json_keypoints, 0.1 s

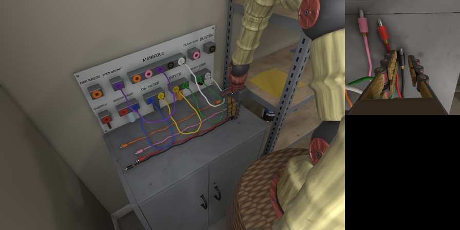R 582 -183 35, 0 0 -100, -99 -17 0, 23. Base. Camera -45 309 781, 71 -19 -68, -36 -93 -11
{"arm": {"points": [582.3, -183.1, 154.8, 603.1, -179.4, 34.7, 560.4, -186.8, 34.9]}, "base": [0.0, 0.0, 0.000]}

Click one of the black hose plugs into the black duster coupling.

{"arm": {"points": [576.4, -178.8, 144.1, 597.0, -174.7, 24.0, 554.4, -182.9, 24.2]}}
